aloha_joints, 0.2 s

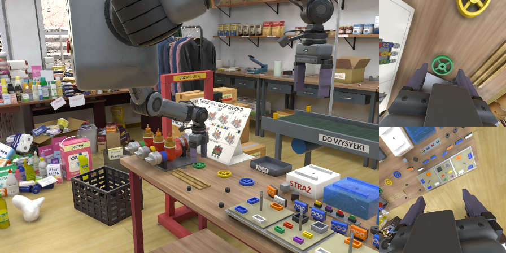R joints 115 15 -113 86 -75 26 160, 529 -78 453, 0 0 -100, 0 -100 0, 94. L joints 19 21 33 49 -26 -76 -68, 446 579 46, 0 0 -100, -81 -59 0, 74. Torso joints 657. Base. Camera -109 -877 606, 32 91 -25, 94 -34 -2
[0.338, 0.375, 0.577, 0.859, -0.446, -1.322, -1.179, 0.79, 2.015, 0.253, -1.973, 1.504, -1.318, 0.447, 2.791, 1.00, 0.657, 0.000, 0.000, 0.000]

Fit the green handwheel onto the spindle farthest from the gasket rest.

[0.347, 0.384, 0.558, 0.816, -0.431, -1.287, -1.185, 0.79, 2.015, 0.254, -1.973, 1.504, -1.318, 0.447, 2.791, 1.00, 0.657, 0.000, 0.000, 0.000]
